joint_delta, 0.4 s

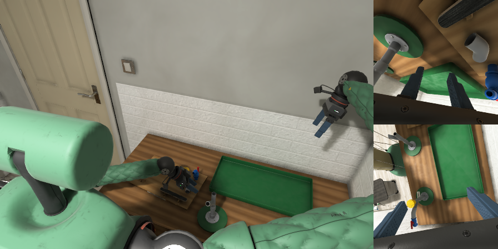R joints 113 65 -109 79 -61 98 -70, 784 -584 1247, -17 32 -93, 98 -6 -20, 110. L joints 40 30 -66 112 52 -57 6, 648 -104 858, 19 -64 -75, 89 43 -14, 44. Torso joints 774. Camera -123 -344 1854, 76 27 -59, 32 -95 -2

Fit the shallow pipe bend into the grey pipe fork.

L519488502494422368644500
